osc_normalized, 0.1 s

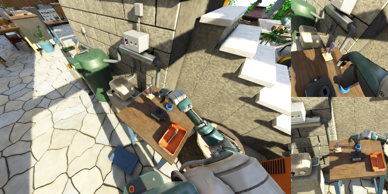R 535 -289 132, 19 14 -97, 93 -34 13, 32, tips 15 23 124, 24 70 125, 7 70 125, -10 40 66, -22 39 59. Base. Camera 127 -30 688, 63 -21 -75, -32 -95 0

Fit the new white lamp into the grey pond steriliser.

[0.141, -0.012, -0.066, 0.082, -0.018, -0.178, 0.32, 0.000, 0.000, 0.000, 0.000, 0.000, 0.000, 0.000, 0.000, 0.000, 0.000, 0.000, 0.000, 0.000, 0.000, 0.000, 0.000, 0.000, 0.000]
